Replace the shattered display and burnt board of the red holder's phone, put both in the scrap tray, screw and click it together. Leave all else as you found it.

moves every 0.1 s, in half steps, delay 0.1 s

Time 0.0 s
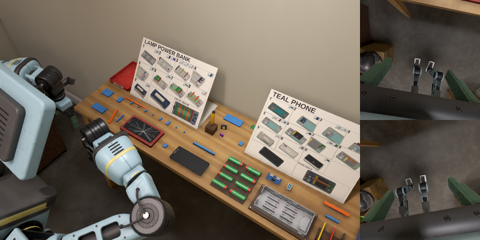C548 R432729397500600500577500437110e478685335 L380728456499600499577500437110e307684476

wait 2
L502500496498498500500
L503502488494498497500
L506504481489496495500
L509504475485492492500e494504501
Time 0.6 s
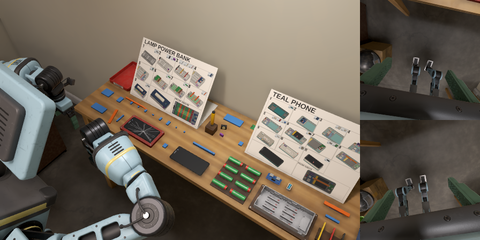C548 R432729397500600500577500437110e478685335 L381728454501600495578496438110e307685477

L512502469481490492500e492502501
L515500462477488491500e494504501
L518498454471486488500e494510503
L521494448467484488500e487512504
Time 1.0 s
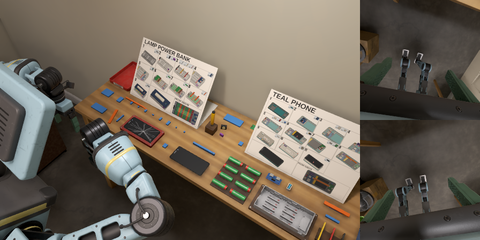C548 R432729397500600500577500437110e478685335 L384728446509597479583481447110e305686477

L523488444463480487500e489514505
L524482440459478489500e489516505
L526472439453474490500e485514504
L528464439449470491500e485516504
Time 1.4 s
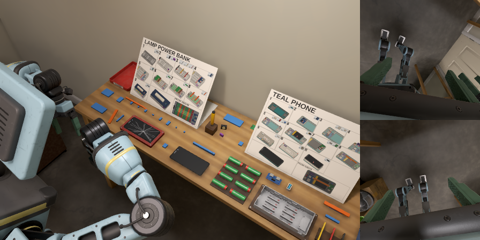C548 R432730397500600500577500437110e478685335 L389724433523586454587461471110e303689478

L530454441444468493500e483516504
L533446446440464494500e481516504
L534438456436462498500e481518504
L535430466432460499500e479520503
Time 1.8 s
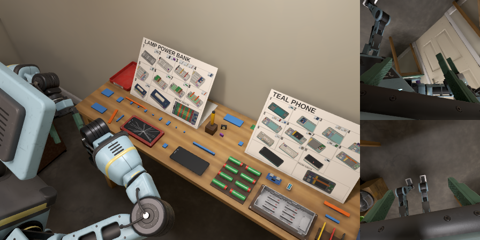C548 R432729397500600500577500437110e478685335 L396713422541559431588455513110e300692479

L537422480427458503500e479522503
L537420497424456509500e477522503
L537422513422456512500e482522502
L538424531418456514500e480522501
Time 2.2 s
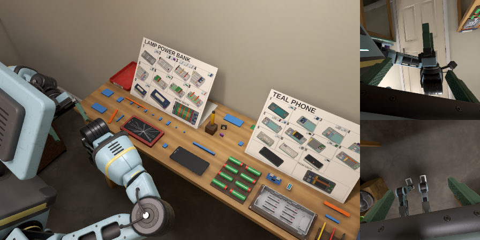C548 R432730397500600500577500437110e478686335 L404696420563522425578481560110e296696479

L536428547415454517500
L533434561411456521500
L529442570406458524500
L526454580404460526500
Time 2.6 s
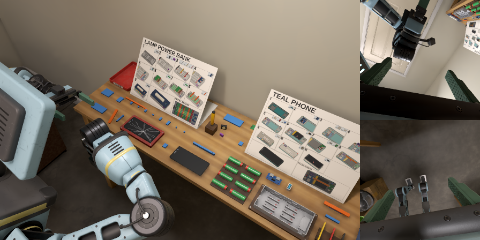C548 R432729397500600500577500437110e478685335 L411684430582493443556532577110e292699479

L519470585404462526500
L513492588404462528500
L507512590403464530500e486514498
L499532587405464530500e486514498
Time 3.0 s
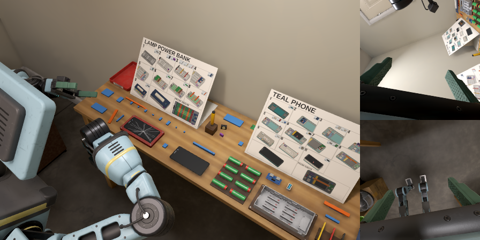C548 R432729397500600500577500437110e478685335 L415679449596484478524587544110e289702479

L492552580407464533500e486516498
L485566569411466533500e486514498
L477576556415466534500e484508498
L466586544419464534500e484512498
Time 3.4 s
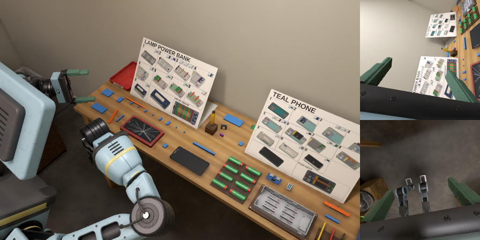C548 R432729397500600500577500437110e478685335 L412693466599509512494596472110e285705479

L458590531425466535500e488512497
L453592518431466538500e488510498
L447586507437468536500e490506497
L442586495441468537500e488508498
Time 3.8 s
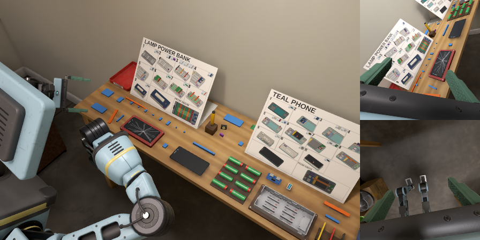C548 R432729397500600500577500437110e478685335 L401712471587544522486565425110e281708478

L437580488447470536500e490506497
L436570482453472536500e488504498
L434562478457474535500e492504497
L437554476463476534500e494502497
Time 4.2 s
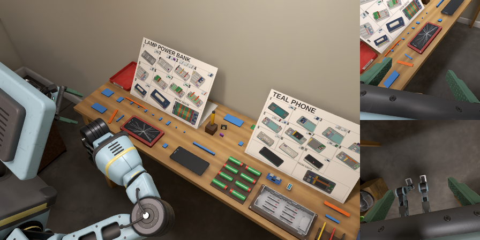C548 R432729397500600500577500437110e478686335 L389727468570569519491534407110e279709477

L440546476468478530500e496504498
L444540477472482529500e492506499
L446532477476484527500e494506499
L452522480483486524500
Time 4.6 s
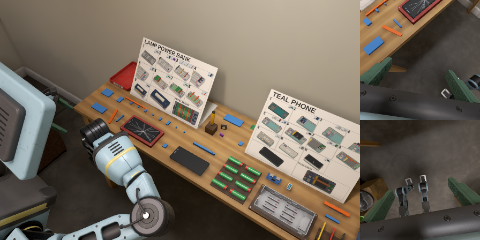C548 R432730397500600500577500437110e478686335 L376736462550586510501511401110e277710477

L460518483485490520500
L468514486488492517500
L475510489492494513500
L483506492495496509500
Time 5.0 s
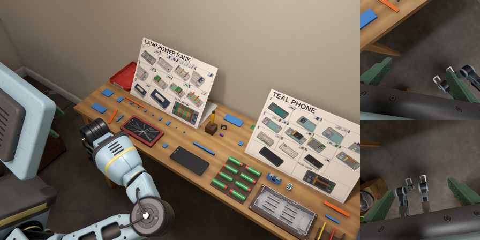C548 R432729397500600500577500437110e478685335 L367740458536593504508501400110e276710476

hold
hold
L500500500
hold
R494500499499502504500
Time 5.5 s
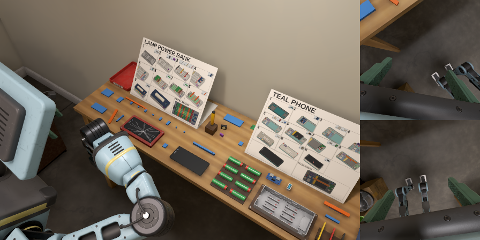C548 R432729397500600500577500437110e478685335 L366740458534594503509500400110e276710476

R488502500501504508500
R480502499502508512500
R472500498502510518500
R464498499501514524500e503506492
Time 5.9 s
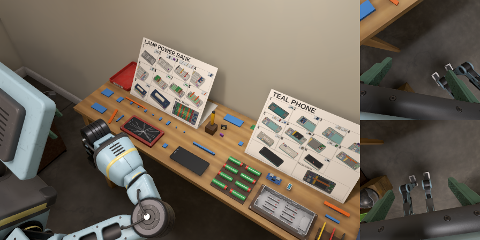C548 R428730397493600501574506433110e479686335 L366740458534594503509500400110e276710476

R456496500500518530500e503506490
R450492500500520534500e505510489
R444486499497524538500e508514487
R439480500496528544500e508520485
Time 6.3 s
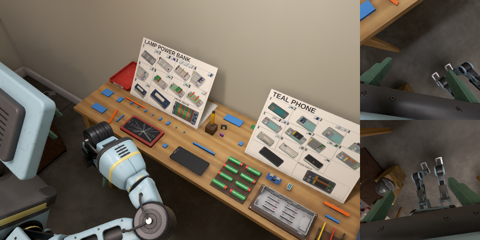C548 R417728397467594504558524422110e480689332 L366740458534594503509500400110e276710476

R437472502494532550500e508522481
R435460504489536555500e508522481
R436448508485538559500e508522481
R442438511482540562500e507520479
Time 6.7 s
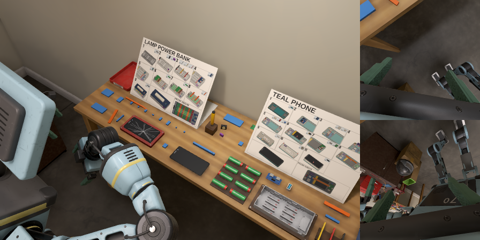C548 R403720398435575510524533409110e481693329 L366740458534594503509500400110e276710476

R452428514478544566500
R461416519471546569500
R477412525467546572500
R492406531462546576500
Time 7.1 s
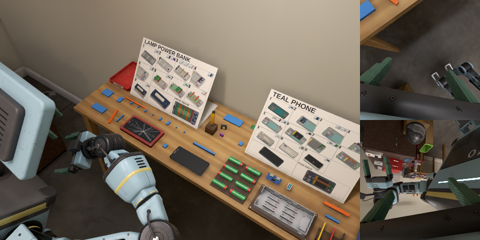C548 R395702402412540525479514403110e483698324 L366740458534594503509500400110e276710476

R509404537455546581500
R531406542451546585500e504522466
R551414547449544586500
R568428551447544588500
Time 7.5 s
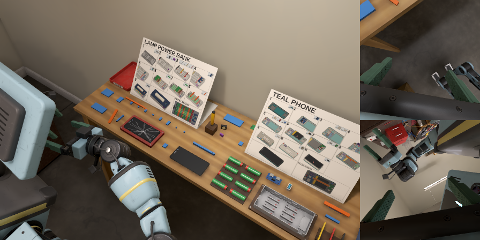C548 R401683411413498549456459420110e484703317 L366740458534594503509500400110e276710476

R584444551442542589500 L500500500
R595462548442538589500
R601482545442536589500
R598504541443536587500
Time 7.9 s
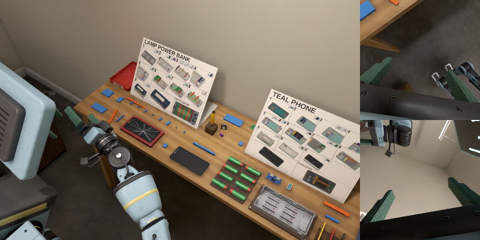C548 R420674421442477578483410461110e484707310 L366740458534594503509500400110e276710476

R589522533445534586500
R579538526445532584500
R572552517448532580500
R566562506450532576500e496494485
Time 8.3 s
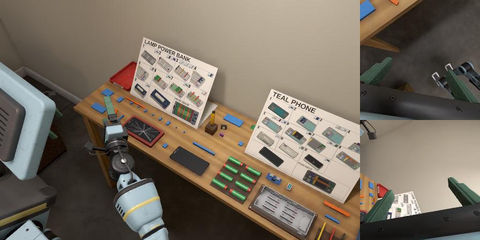C548 R438682427476488596539408498110e483708306 L366740458534594503509500400110e276710476

R559574497453534573500e498490484 Le500504500
R554580489453536569500e498492486
R547586480453538567500e500494486
R540584469458538563500e498494486
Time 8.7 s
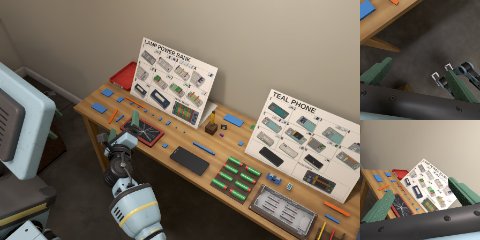C548 R448697425499513599577437509110e483707303 L366740458534594503509500400110e276710476

R534586458458540557500e497498490
R526584451461540552500e498494488
R521580446462540546500e497494494
R517574444465540540500
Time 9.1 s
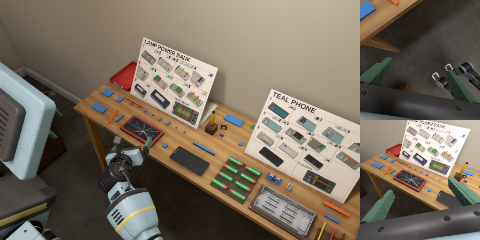C548 R456717414517548586597479492110e482706300 L366740458534594503509500400110e276710476

R511566441467538536500
R510560439470536530500
R506552440470534527500
R503546442473532523500
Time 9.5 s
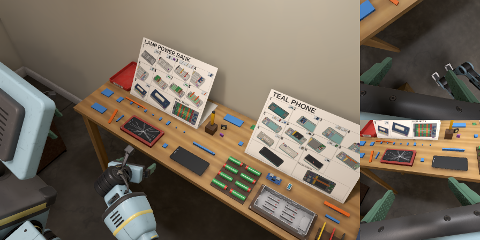C548 R458729402524568569596496471110e482706298 L366740458534594503509500400110e276710476

R503538446476528517500
R502532450478524513500
R500526456482522512500
R499518464485518508500
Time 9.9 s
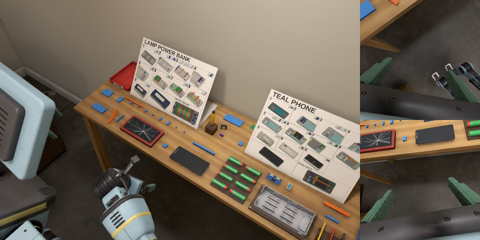C548 R458737390527582550587501451110e481706296 L366740458534594503509500400110e276710476

R500514472487514506500
R501510480491510505500
R500506488496506503500
R501504494
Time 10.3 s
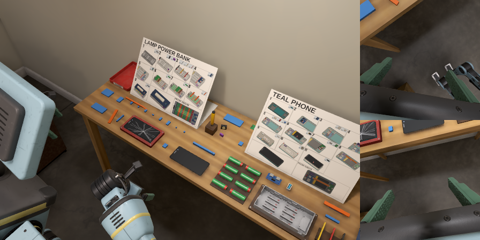C548 R458739385528586542583500444110e481706296 L366740458534594503509500400110e276710476

R500502498
R500500500
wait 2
R500496500 L500496500
R500484500e501498506 L500486500e508506501
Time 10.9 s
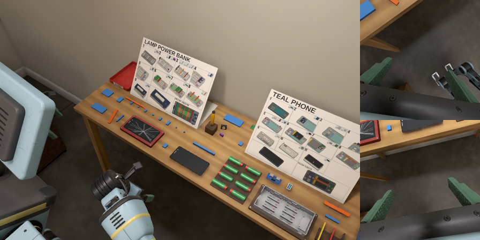C548 R458740385528587542583501444110e481706296 L366740458534594503509500400110e276710476

R500470500e501494508 L500472500e510502501
R500460500500500498500e500490512 L500460500e512492500
R500450500e500484512 L500448500e512482500
R500450500e499478510 L500450500e510474497
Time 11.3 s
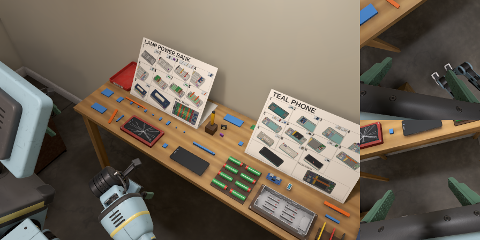C548 R458734385528586542583500444110e481705297 L366734458534594503509500400110e278710476

R500452500e497472506 L500452500502498500500e506468497
R500458500e498470502 L500456500e502468496
R500454500e498468504 L500454498e502466496
R500450500e498466504 L500452500e502464496
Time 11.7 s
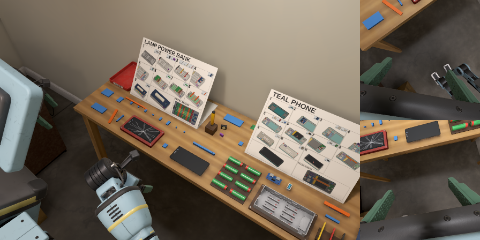C548 R458722385529586542583500444110e481698299 L366722458534594504510501400110e280701476

R500456500e496468501 L500456500e501464494
R500456500e496468501 L500456500500500500500e501464494
R502456500e494466499 L500456500e499464492
R500454500e494466499 L500454500e499464492
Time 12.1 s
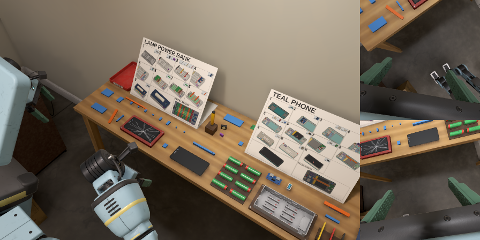C548 R458711385529586542583500444110e480690299 L366712458535594504510501400110e281693474

R500458500e492468499 L500458500e499464490
R500464500e490470497 L500462500e498464488
R500476500e489474495 L500476500e494470487
Re492492499 L500490500498500502500e499488490
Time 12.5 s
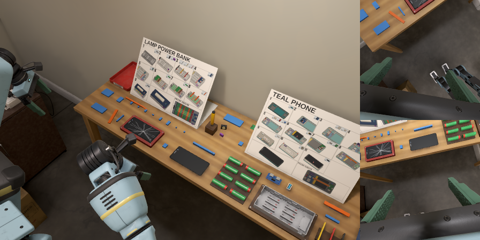C548 R458704385529586542583500444110e478685299 L366704458535594504510501400110e280687473

R500502500498500502500 L500502500e502506496
hold
hold
hold
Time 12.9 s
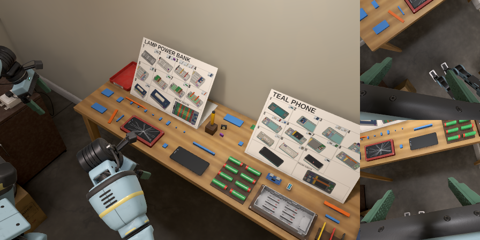C548 R458703385528587541583500444110e477684299 L366704458534594503510500400110e280687471

hold
hold
B503497500
B506494501
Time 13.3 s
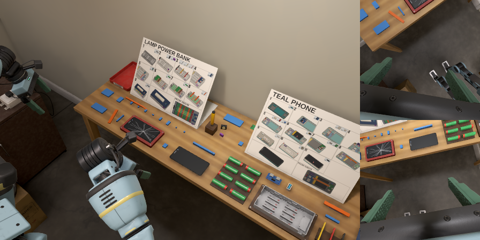C548 R458703385528587541583500444110e478684299 L366703458534594503510500400110e281686471

L504500501 B509491501
B512488501
R502500500 B515484501
B518481501
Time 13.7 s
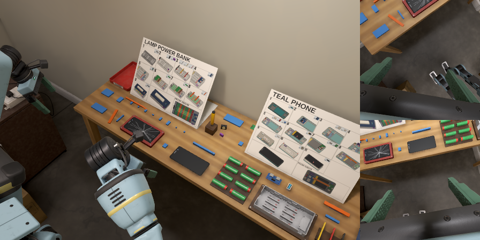C548 R465703386528587541583500444110e485684300 L373703459534594504510500401110e288686472

B521479502
B524476502
B526474502
B528472502
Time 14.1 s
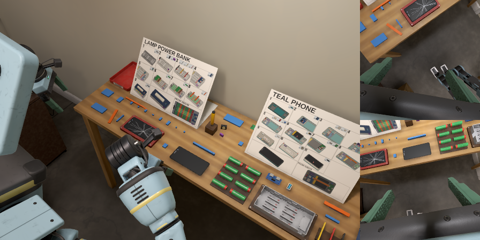C548 R479703388528587541583500444110e499684302 L387703460534594504511500401110e301686473

B530469503
B532467503
B534465503
B536464503
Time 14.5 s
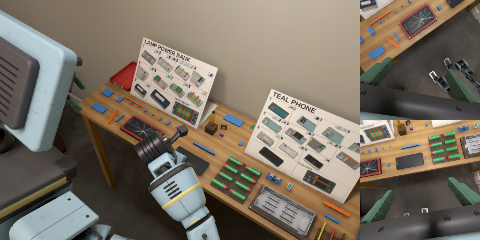C548 R499703390527587541584500445110e519684305 L405703462534594504512500401110e320686474

B537463503
B537462503
B538461504
B539460504
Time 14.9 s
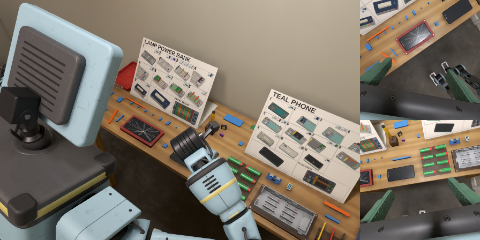C548 R521703394527587542584500446110e542684309 L427703465534594504513500401110e341686476

B539460503
B539461503
B539461503
B538461503
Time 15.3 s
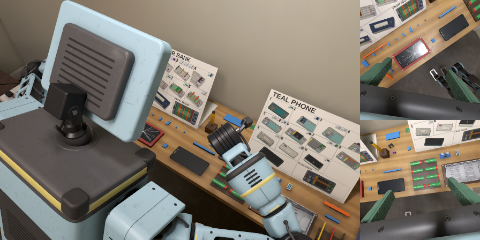C548 R544703398526587542585500447110e567684313 L450703468534594505513500401110e364686478

B537463503
B536464503
B534465503
B533466503
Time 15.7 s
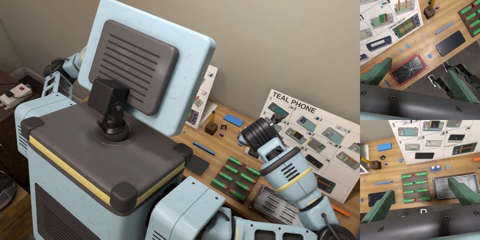C548 R564703402526587542585500447110e584684316 L468703471534594505514500401110e380686480

B531468503
B529470503
B527473502
B525476502
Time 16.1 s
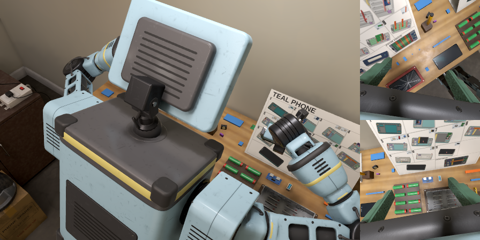C548 R582703405526587542586500448110e603684320 L486703473534594505515500401110e398686482

B522478502
B519481502
B516484501
B513487501
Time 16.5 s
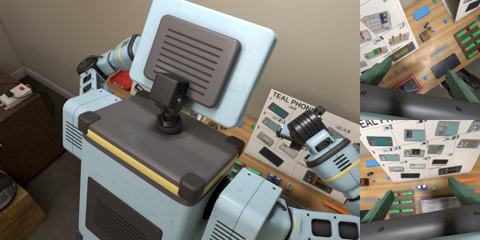C548 R595703408525587543586500449110e617684323 L498703475533594505516500401110e411686484

B510490501
B506493501
B503496500
hold
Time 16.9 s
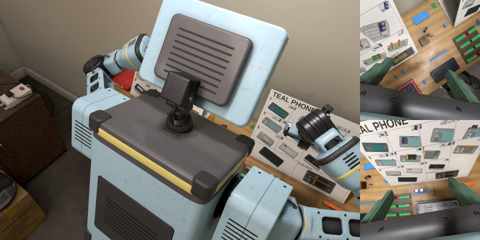C548 R600703409525587543586500449110e624684324 L503703476533594506516500401110e417686484

hold
hold
hold
hold
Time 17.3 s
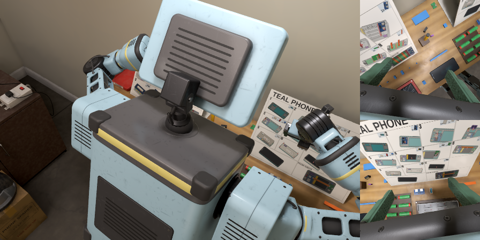C548 R600703409525587543586500449110e624684324 L503703476534594506516500401110e417686484

R515508492500500500460 L517506494504506499460
R533516482500502500460 L536514488506514497460
R556530469498502502460 L561524478512524498460
R576540459498502502460 L582530472517532496460
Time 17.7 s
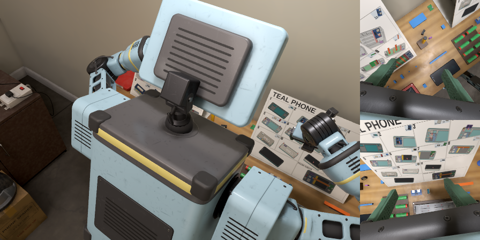C548 R604705406526587542586500448088e623684319 L508705475535593506509503400086e420688485

R589546453498504502470 L597536468521536495460
R593546449498504502500 L601538466523538495460
R593546449498504502500 L605540469525540495460
R593546449498504500500 L604544477525540495464
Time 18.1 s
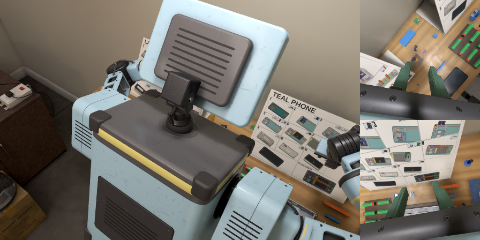C548 R626716395525589539584501446050e617678296 L532714467541590511478521405021e442694486

R593550449496504499500 L602552489523536495500
R593550449496504501500 L596558504519528494500
R593548449 L590566523515520494500
R595548450498504502500 L584570537513516494500
